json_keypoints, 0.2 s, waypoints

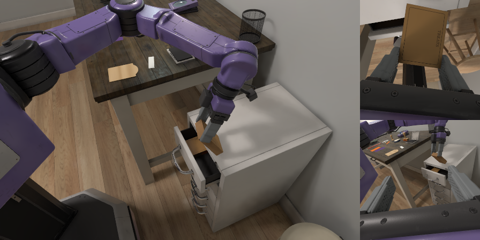R 360 -71 894, -4 99 -13, 100 3 -4, 94. L 429 389 726, -28 -31 -91, 47 -87 16, 69. Camera 543 18 1212, -30 59 -75, 92 39 -6
{"right": {"points": [364.7, -189.8, 909.7, 303.1, -72.8, 896.3, 417.0, -69.1, 891.2]}, "left": {"points": [462.2, 427.2, 834.6, 449.6, 350.9, 732.7, 408.3, 428.1, 718.6]}}

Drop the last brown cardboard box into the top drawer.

{"right": {"points": [364.5, -189.9, 909.9, 303.0, -73.0, 896.4, 416.8, -69.2, 891.4]}, "left": {"points": [465.2, 423.6, 827.1, 446.5, 345.0, 728.6, 396.3, 413.6, 720.4]}}
